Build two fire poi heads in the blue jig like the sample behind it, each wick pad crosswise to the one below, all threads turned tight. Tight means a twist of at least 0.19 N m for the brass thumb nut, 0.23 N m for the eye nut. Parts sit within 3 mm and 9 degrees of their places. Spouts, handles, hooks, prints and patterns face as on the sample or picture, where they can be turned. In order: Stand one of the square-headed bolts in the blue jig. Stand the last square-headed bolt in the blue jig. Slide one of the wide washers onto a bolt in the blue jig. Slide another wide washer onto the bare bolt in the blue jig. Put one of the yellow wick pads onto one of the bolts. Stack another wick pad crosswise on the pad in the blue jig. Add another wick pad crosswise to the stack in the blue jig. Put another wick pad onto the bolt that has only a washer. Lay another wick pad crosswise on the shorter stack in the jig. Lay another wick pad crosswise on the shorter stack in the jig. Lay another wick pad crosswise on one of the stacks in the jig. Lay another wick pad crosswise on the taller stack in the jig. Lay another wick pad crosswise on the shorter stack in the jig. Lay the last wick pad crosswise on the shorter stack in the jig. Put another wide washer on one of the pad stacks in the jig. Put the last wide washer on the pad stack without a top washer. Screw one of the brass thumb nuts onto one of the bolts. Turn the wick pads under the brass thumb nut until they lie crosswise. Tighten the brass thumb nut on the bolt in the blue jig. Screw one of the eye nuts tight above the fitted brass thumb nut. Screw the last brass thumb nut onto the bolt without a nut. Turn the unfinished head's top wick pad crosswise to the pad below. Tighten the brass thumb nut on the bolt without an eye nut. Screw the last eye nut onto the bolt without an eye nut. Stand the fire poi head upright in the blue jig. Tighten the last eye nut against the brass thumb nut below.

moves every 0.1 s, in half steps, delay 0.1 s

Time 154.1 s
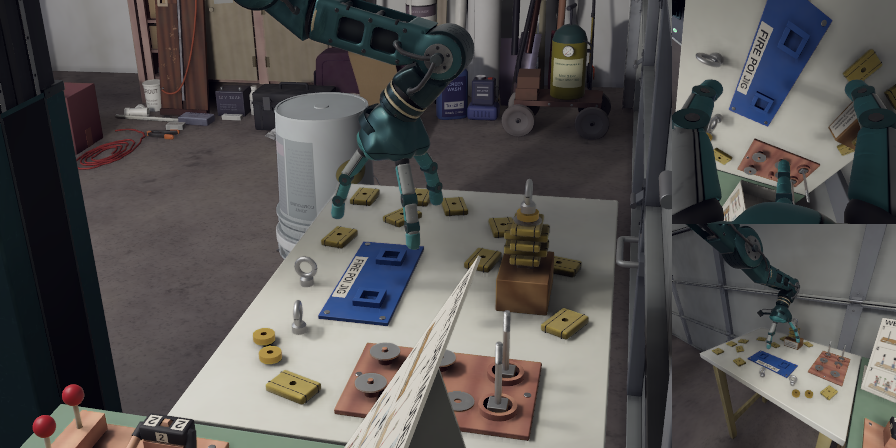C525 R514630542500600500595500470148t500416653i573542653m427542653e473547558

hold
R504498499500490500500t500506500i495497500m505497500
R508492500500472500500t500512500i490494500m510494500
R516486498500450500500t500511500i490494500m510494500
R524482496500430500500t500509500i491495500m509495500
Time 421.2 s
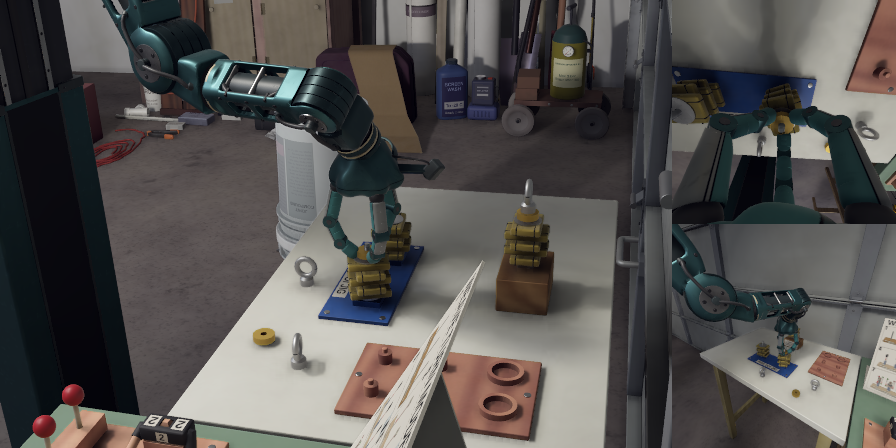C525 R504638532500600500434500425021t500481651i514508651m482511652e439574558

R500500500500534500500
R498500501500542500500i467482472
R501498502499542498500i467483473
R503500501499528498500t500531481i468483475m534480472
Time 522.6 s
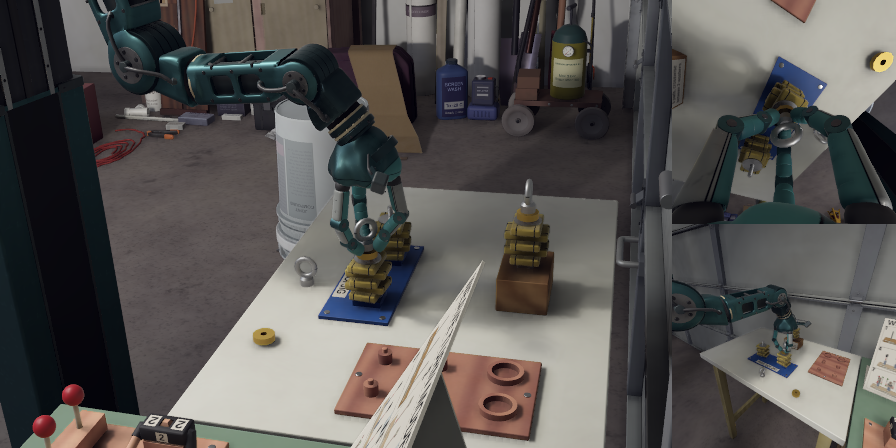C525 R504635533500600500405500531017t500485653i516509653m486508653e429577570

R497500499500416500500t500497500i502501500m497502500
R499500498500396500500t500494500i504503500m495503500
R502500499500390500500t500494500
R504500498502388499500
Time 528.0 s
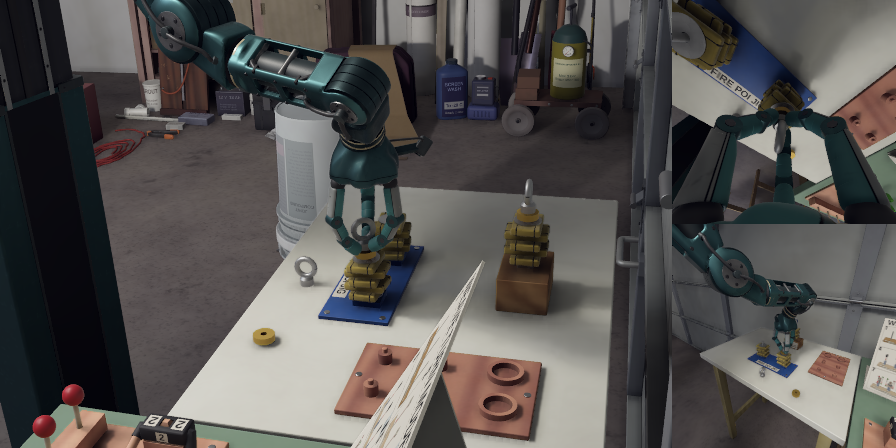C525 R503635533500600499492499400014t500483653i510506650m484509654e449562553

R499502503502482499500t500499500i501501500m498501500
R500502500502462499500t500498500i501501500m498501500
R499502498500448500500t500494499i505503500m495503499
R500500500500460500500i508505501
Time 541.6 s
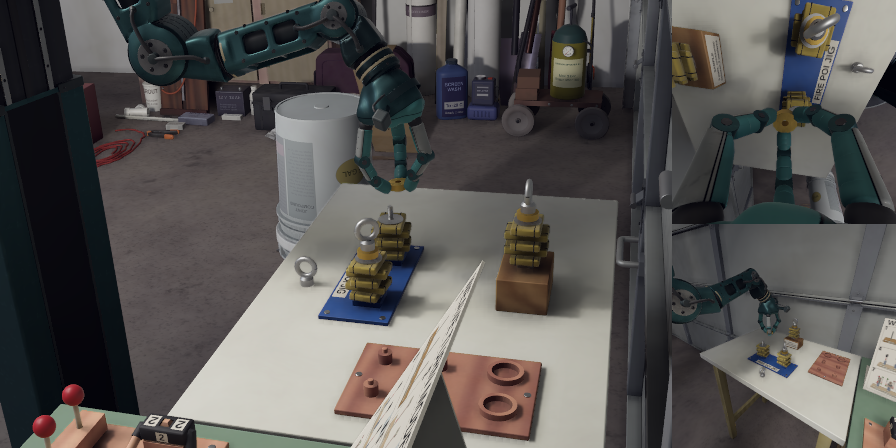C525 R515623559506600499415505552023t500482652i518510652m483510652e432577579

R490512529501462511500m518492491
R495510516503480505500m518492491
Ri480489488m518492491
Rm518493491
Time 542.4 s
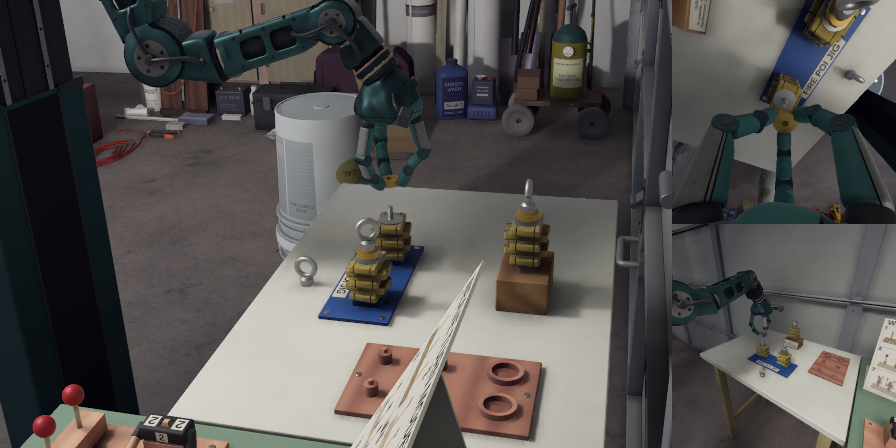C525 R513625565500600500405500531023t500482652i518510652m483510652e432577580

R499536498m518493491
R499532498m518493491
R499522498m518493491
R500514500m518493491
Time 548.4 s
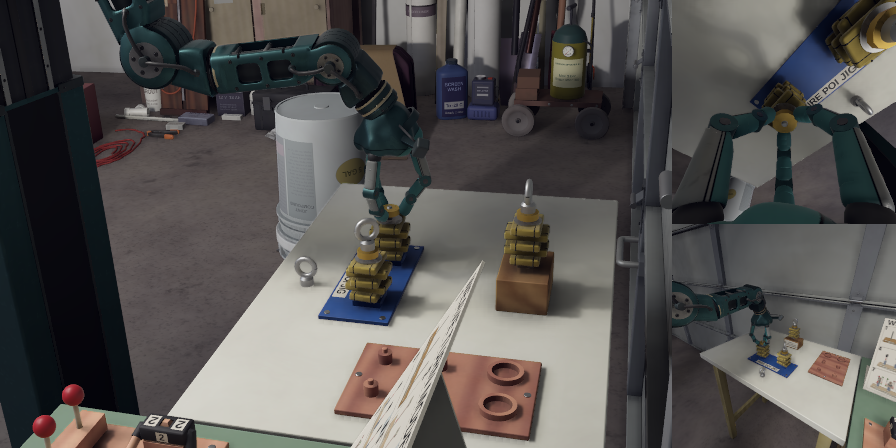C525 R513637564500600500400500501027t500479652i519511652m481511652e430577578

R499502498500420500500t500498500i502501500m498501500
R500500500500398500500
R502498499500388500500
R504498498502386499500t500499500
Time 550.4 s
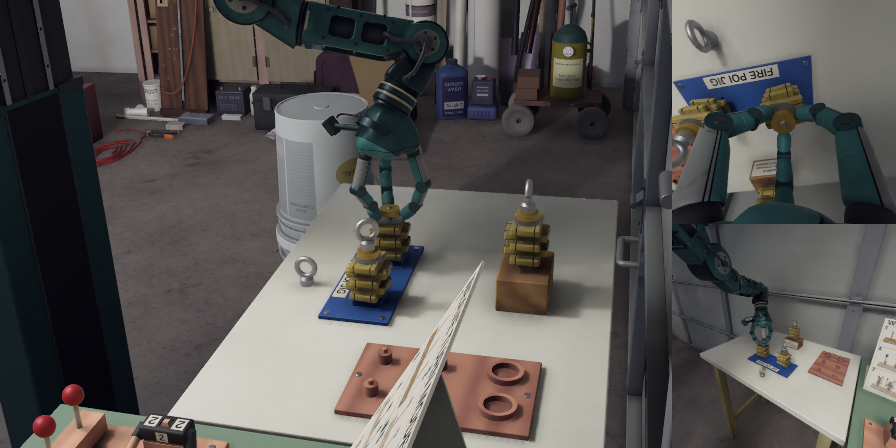C525 R513637564501600501577499564034t500475653i522513652m478512652e464558579

R497500499498386501500
R497500499500386500500
R497500499500386500500
R498500501500384500500
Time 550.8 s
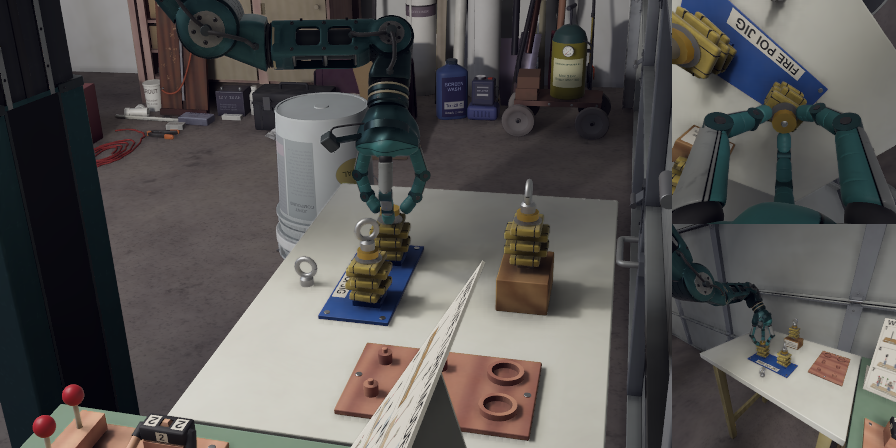C525 R513637564500600500494499600034t500475653i522513652m478512652e444572583

R498502501500386500500
R499500498499398498500
R501500497499416498500
R501500497499444498500
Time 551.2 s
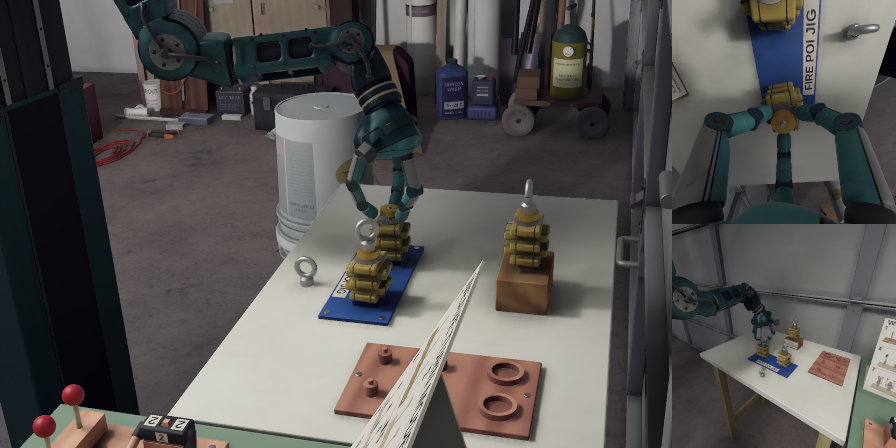C525 R512637564499600500431500572034t500475653i522513652m478513652e435576581

hold
R500500500500494500500
hold
hold
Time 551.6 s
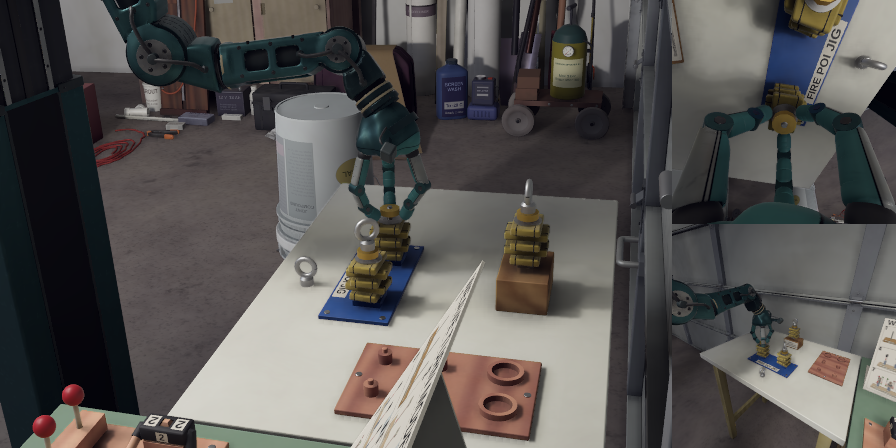C525 R513637564500600500415500552034t500475653i522513652m478512652e432577581

Rt500501500
Rt500505500i496498500m504498500
hold
Rt500505500m504498500
Rt500505500i499499500m504497500
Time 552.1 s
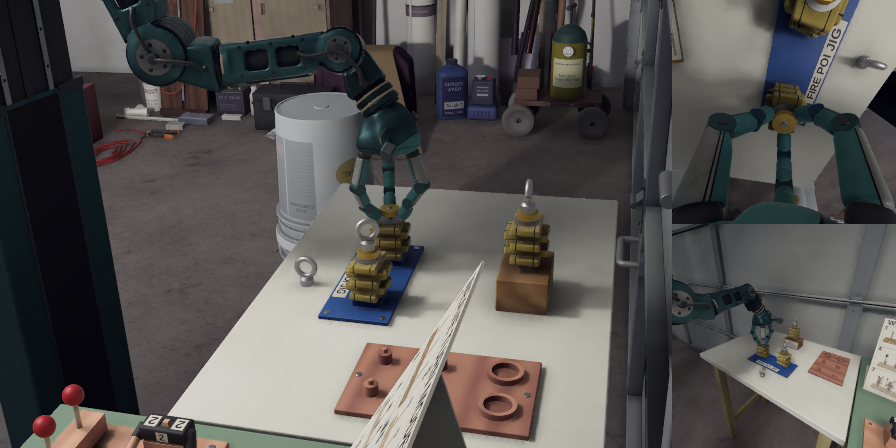C525 R513637564500600500415500552028t500479653i520511652m481511652e432577581

Rt500503498i496498498m504498498
Rt500507496i491495495m509495495
Rt500509495i487493494m512493493
Rt500507497i491495496m509495496
R498500501500518500500m509495496
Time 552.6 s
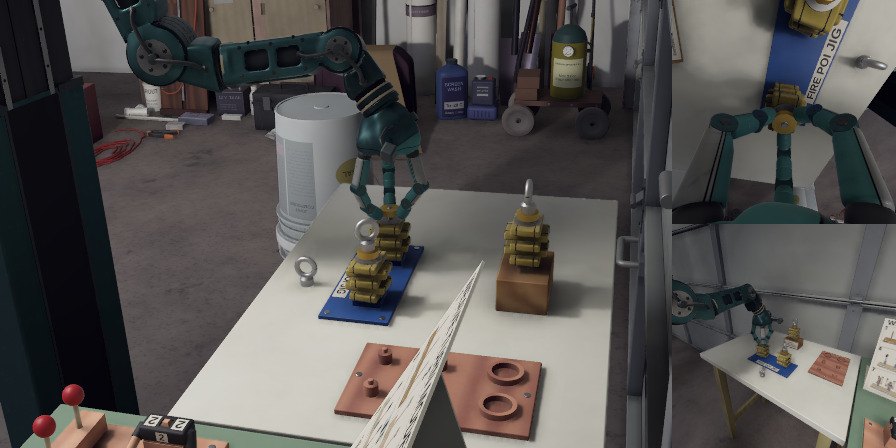C525 R513637564500600500415500553024t500481652i518511652m482510652e432577581

R498500501502546499500t500507497i491495496
R498500501503578501500
R499500503501602502500m510495495
R501500502498616501500t500508497i490494496m511494495
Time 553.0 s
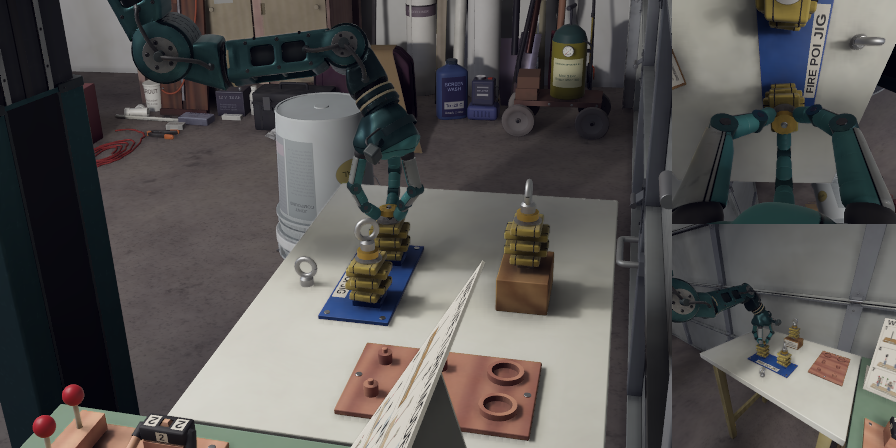C525 R512637564500600501435499576024t500481652i518510652m482510652e435576581

R503500501498620501500t500509496i488493495m512493494
R502500499500622500500t500510496i487493494m513493494
R501500502500620500500
R500500500501620502500
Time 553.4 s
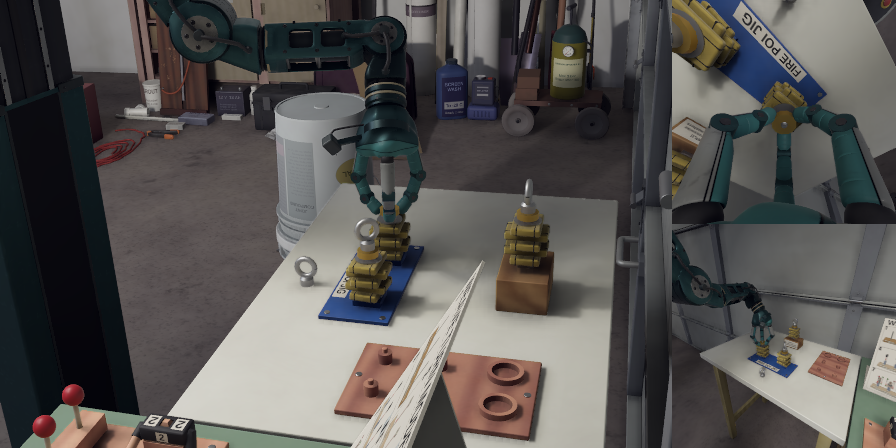C525 R512637564501600500516500599024t500481652i518510652m482510652e450569583

R500500500503620501500
R499500498502620499500
R499500498500620500500
R499500498500620500500
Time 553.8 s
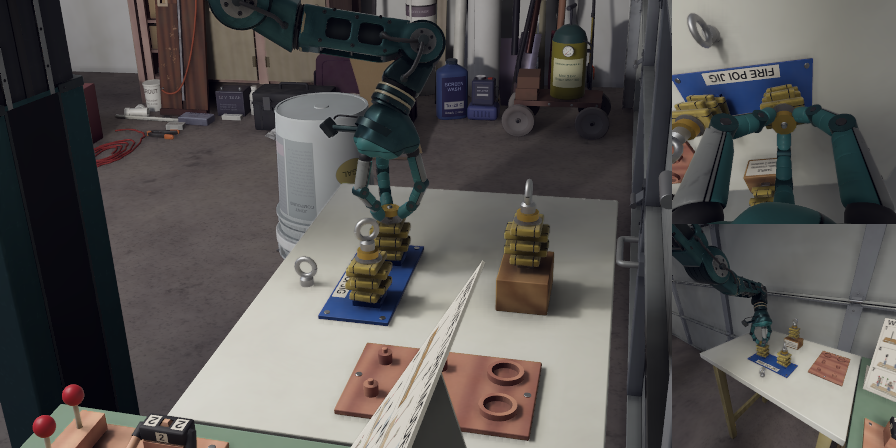C525 R512637564501600500591499542024t500481652i518510652m482510652e468553577

R499500498502620499500
R499500498503620501500
R500500500503620501500
R500500500503620501500
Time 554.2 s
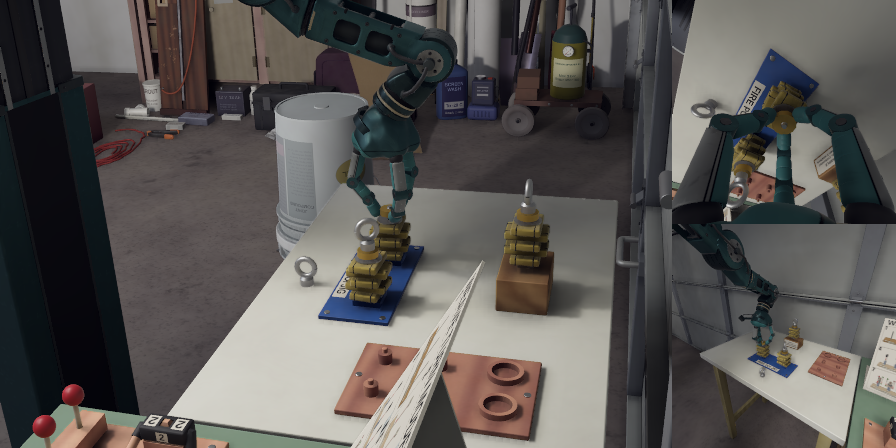C525 R512637564501600500594499467024t500481652i518510652m482510652e471548570

R497500499503620501500
R497500499501620502500
R498500501500620500500
R498500501500620500500
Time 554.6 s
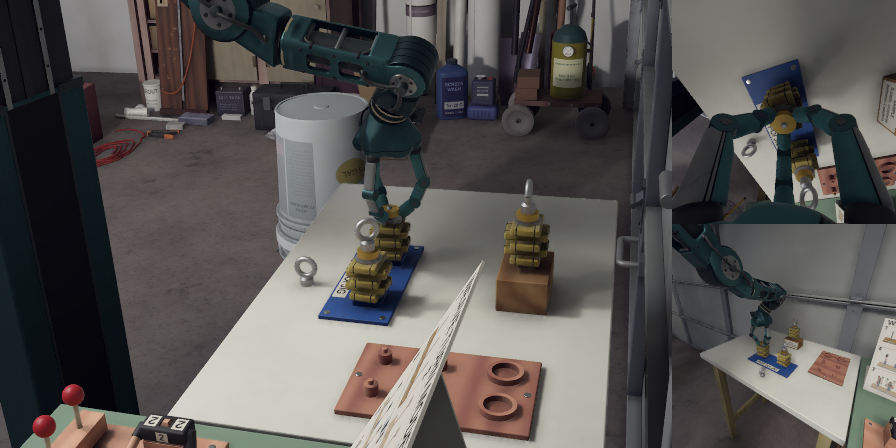C525 R512637564500600500525500403024t500481652i518510652m482510652e454564567

R498500501500620500500
R498500501500620500500
R498500501500620500500
R498500501499618498500
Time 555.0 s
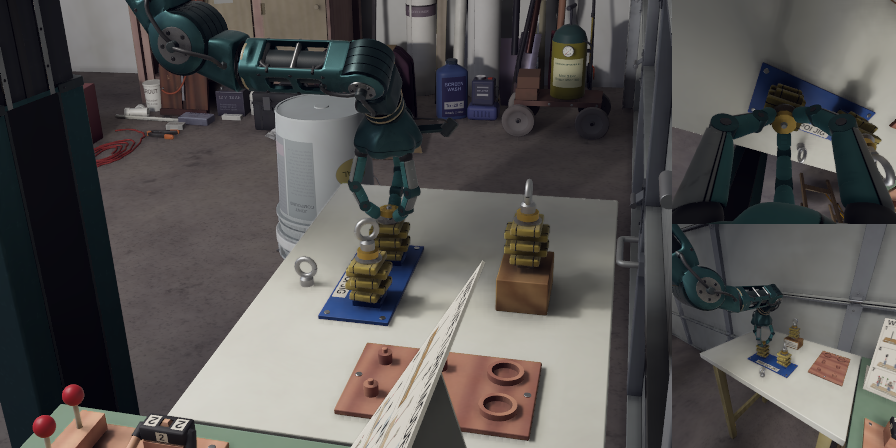C525 R512637564499600500450500413024t500481652i518510652m482510652e442572570

R498500501497612499500
R500500500497604499500
R503500501499588498500
R503500501499562498500
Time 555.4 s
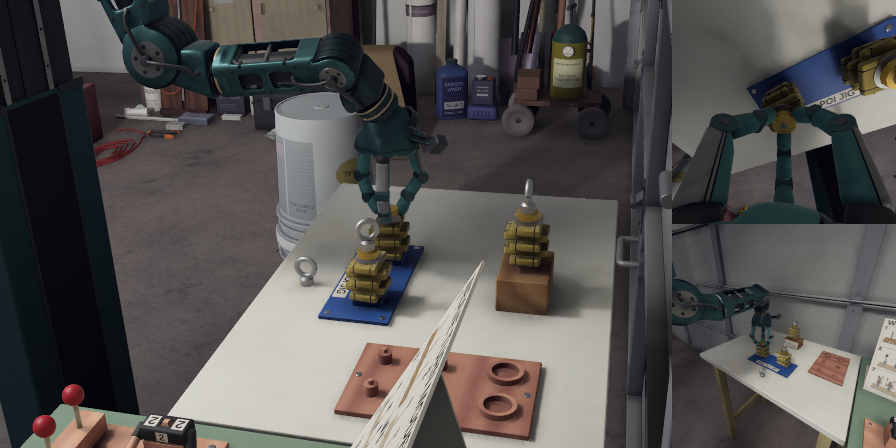C525 R512637564499600501403499477024t500481652i518510652m482510652e432577576

R500500500497532499500
hold
hold
R500500500500498500500t500508497i490494496m511494495
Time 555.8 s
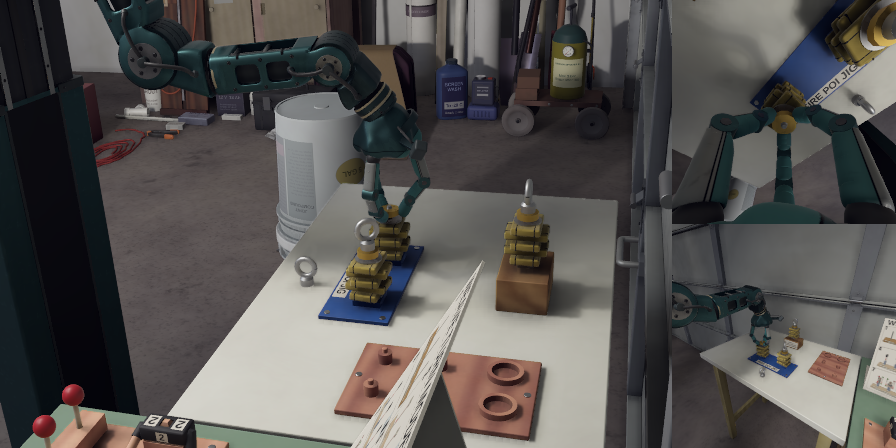C525 R512637564500600500400500506024t500481652i518510652m482510652e430578578

R500500500501496502500t500503499i496498498m504498498
R500500500501490502500t500499500i501500500m499500500
R500500500500478500500t500499500m499501500
R498500501500446500500t500498500i501501500m499501500
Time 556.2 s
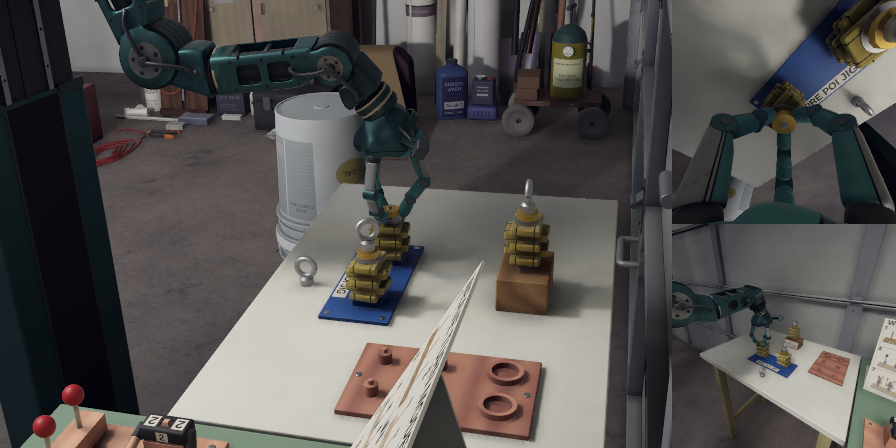C525 R513637564500600501400500502026t500480652i519511652m482511652e430577578

R497500499500414500500t500498500i502501500m498501500
R499500498500396500500t500497500i502501500m498501500
R502500499500388500500
R502500499502386499500
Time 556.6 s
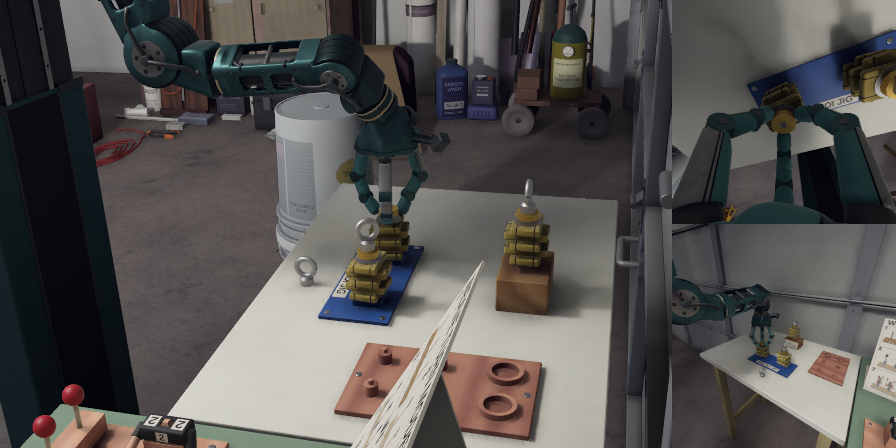C525 R512637564499600500413499450031t500477653i521512652m480512652e434576575

R504500498502386499500
R502500499502386499500t500499500m499500500
R502498499500384500500
R500498500500384500500i501500500
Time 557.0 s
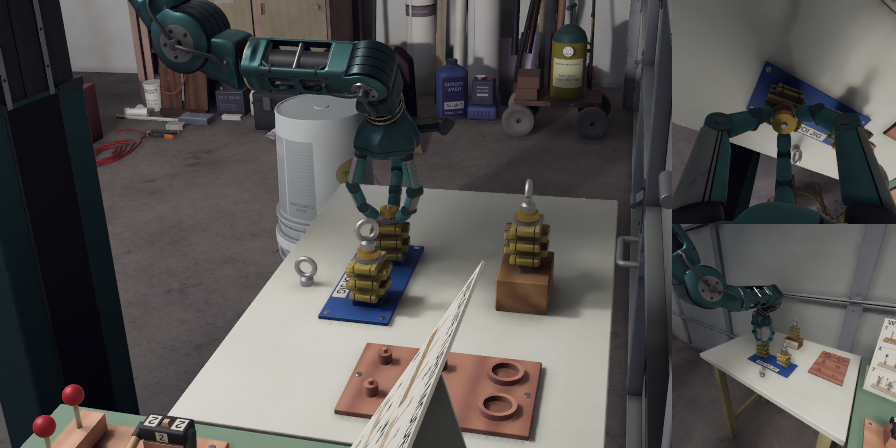C525 R512638564500600500478500402033t500475653i521512652m479512653e447569569

R500498500499386498500
R501500502499386498500
R501500502500386500500
R501498502500386500500
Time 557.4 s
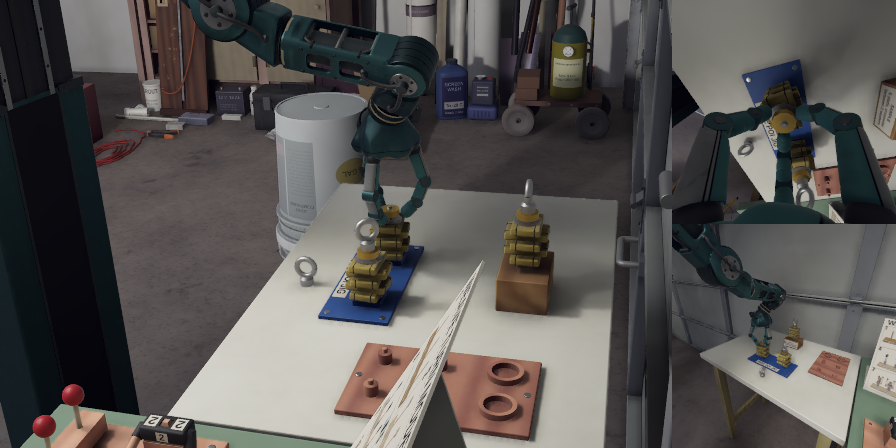C525 R512638564501600500558499419034t500475653i522513652m478513653e462557567

R499498503498386501500
R499500503498386501500
R498500501498384501500
R498500501498386501500
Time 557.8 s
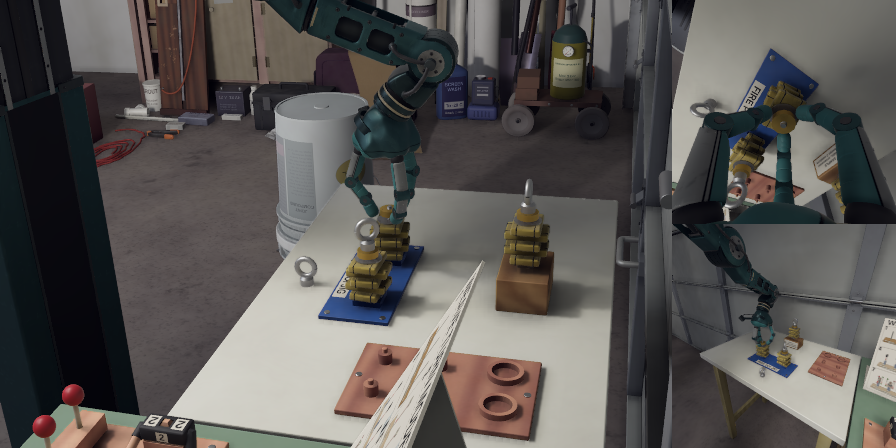C525 R513637564501600500599499489034t500475653i522513652m478513653e473546572

R496500502498386501500
R498500501498386501500
R497502499498386501500
R500502500500386500500
